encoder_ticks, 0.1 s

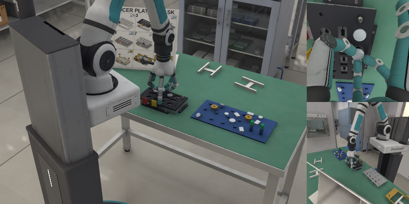R joints -14 28 131 0 21 45, 432 94 40, 0 0 -100, 86 -50 0, 19, tips 0 -18 133, 94 -31 143, 11 14 132, -10 14 133, -94 -30 142. Torso joints 715. Base. Camera -474 -977 919, 52 65 -56, 78 -63 -1
1888,2367,3536,2043,2290,2557,19,0,-18,133,94,-31,143,11,14,132,-10,14,133,-94,-30,142,715,0,0,2048

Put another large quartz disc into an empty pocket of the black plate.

1888,2370,3536,2052,2286,2549,4,0,-14,131,95,-31,142,9,11,130,-8,10,131,-94,-30,142,715,0,0,2048
